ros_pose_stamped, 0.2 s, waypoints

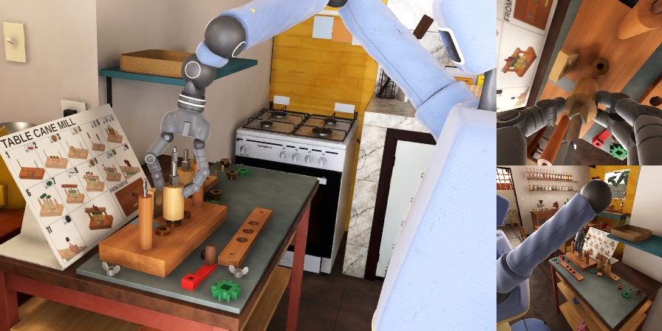R 658 159 151, 8 21 -97, -80 -57 -19, 39, tips 0 -30 176, 15 32 178, -15 31 177. Base. Camera -29 1018 573, 47 -82 -32, -85 -52 6
pose: {position: {x: 0.6580, y: 0.1594, z: 0.1513}, orientation: {x: -0.886, y: 0.449, z: 0.014, w: 0.114}}
gripper: {position: 0.0391}
thumb: {thumb_x: 0.0000, thumb_y: -0.0299, thumb_z: 0.1756}
index: {index_x: 0.0152, index_y: 0.0321, index_z: 0.1776}
middle: {middle_x: -0.0152, middle_y: 0.0312, middle_z: 0.1775}
base: {forward: 0.0000, left: 0.0000, turn_left: 0.000}

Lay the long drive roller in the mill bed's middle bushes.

pose: {position: {x: 0.6580, y: 0.1594, z: 0.1453}, orientation: {x: -0.886, y: 0.449, z: 0.014, w: 0.114}}
gripper: {position: 0.0241}
thumb: {thumb_x: 0.0000, thumb_y: -0.0060, thumb_z: 0.1667}
index: {index_x: 0.0152, index_y: 0.0110, index_z: 0.1714}
middle: {middle_x: -0.0152, middle_y: 0.0112, middle_z: 0.1715}
base: {forward: 0.0000, left: 0.0004, turn_left: 0.000}
